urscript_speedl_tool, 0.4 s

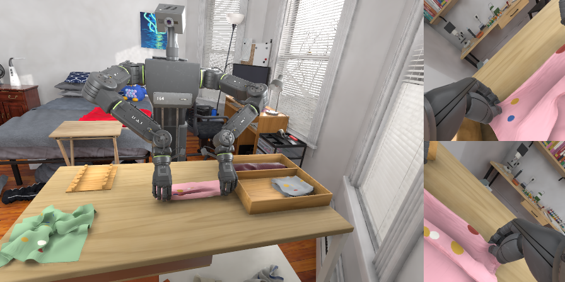R -123 475 627, -1 100 2, 25 3 -97, 0, tips 13 40 101, 19 47 105, 4 47 105, -11 42 103, -23 43 92. L 82 475 680, -1 100 2, -25 -2 97, 0, tips 14 -36 103, 18 -48 105, 5 -45 105, -11 -41 102, -23 -42 92. Base. Camera 499, 3 37 93, 100 -8 0

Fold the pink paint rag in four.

speedl(in_tool([-0.001, -0.029, -0.069, -0.02, 0.01, 0.00]), a=5) # right
rq_move(255) # right
set_thumb([0.000, 0.000, 0.000]) # right
set_index([0.000, 0.000, 0.000]) # right
set_middle([0.000, 0.000, 0.000]) # right
set_ring([0.000, 0.000, 0.000]) # right
set_little([0.000, 0.000, 0.000]) # right
speedl(in_tool([0.000, 0.027, -0.070, 0.02, 0.01, 0.00]), a=5) # left
rq_move(255) # left
set_thumb([0.000, 0.000, 0.000]) # left
set_index([0.000, 0.000, 0.000]) # left
set_middle([0.000, 0.000, 0.000]) # left
set_ring([0.000, 0.000, 0.000]) # left
set_little([0.000, 0.000, 0.000]) # left
set_base([0.000, 0.000, 0.000])
